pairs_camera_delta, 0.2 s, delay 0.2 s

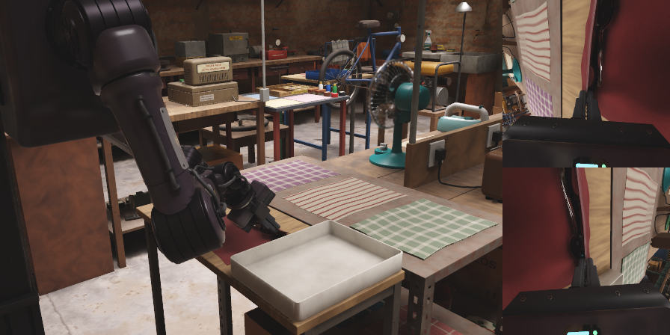R 54 144 1155, 56 57 60, 58 -79 21, 2. L -40 108 1281, 57 57 59, -58 79 -21, 2. Base. Camera 526, -3 -95 -30

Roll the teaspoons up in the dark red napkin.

R: position x=+0 y=+0 z=+0 rotation rx=-0.1 ry=+0.0 rz=-0.1 grip=+15 | L: position x=+0 y=+0 z=+0 rotation rx=+0.0 ry=+0.0 rz=-0.1 grip=+15 | base forward=+0 left=+0 turn_left=+0.0
